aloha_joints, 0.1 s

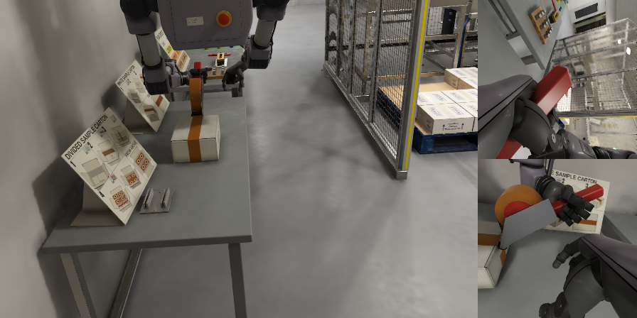R joints 33 -9 64 33 -93 -48, 533 -64 176, -35 14 -93, 44 90 -3, 38, tips 15 10 124, 24 82 125, 5 44 74, -11 40 66, -27 37 60. L joints 18 0 73 81 -56 35, 593 37 260, 4 -98 20, -89 6 46, 0, tips 14 -32 121, 20 -31 78, 5 -34 76, -10 -28 73, -25 -28 68. Torso joints 618. Base. Camera -1444 -57 814, 89 0 -46, -4 -100 -7
[0.313, -0.002, 1.276, 1.416, -0.974, 0.613, 0.00, 0.014, -0.032, 0.121, 0.020, -0.031, 0.078, 0.005, -0.034, 0.076, -0.010, -0.028, 0.073, -0.025, -0.028, 0.068, 0.569, -0.156, 1.108, 0.578, -1.623, -0.843, 0.40, 0.015, 0.010, 0.124, 0.024, 0.082, 0.125, 0.005, 0.044, 0.074, -0.011, 0.040, 0.066, -0.027, 0.037, 0.060, 0.618, 0.000, 0.000, 0.000]

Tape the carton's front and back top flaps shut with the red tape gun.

[0.274, -0.010, 1.318, 1.366, -0.975, 0.675, 0.00, 0.014, -0.034, 0.121, 0.020, -0.033, 0.075, 0.005, -0.033, 0.068, -0.010, -0.027, 0.068, -0.025, -0.028, 0.063, 0.570, -0.156, 1.107, 0.579, -1.623, -0.844, 0.40, 0.015, 0.010, 0.124, 0.023, 0.082, 0.125, 0.005, 0.044, 0.074, -0.011, 0.040, 0.065, -0.027, 0.037, 0.060, 0.618, 0.000, 0.000, 0.000]
